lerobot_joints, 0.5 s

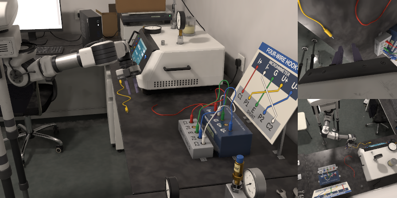R joints 29 106 -100 107 -92 98 7, 717 99 114, 14 -43 -89, 91 -30 29, 27. Torso joints 619. Camera 418 -1430 804, 22 88 -42, 97 -24 -1
{"j1.pos": 28.7, "j2.pos": 106.3, "j3.pos": -100.3, "j4.pos": 107.0, "j5.pos": -91.6, "j6.pos": 98.5, "j7.pos": 7.2, "grip.pos": 25, "t1.pos": 619.2}

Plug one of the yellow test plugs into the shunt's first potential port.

{"j1.pos": 16.3, "j2.pos": 102.5, "j3.pos": -106.4, "j4.pos": 96.9, "j5.pos": -83.0, "j6.pos": 100.8, "j7.pos": -7.4, "grip.pos": 25, "t1.pos": 621.7}
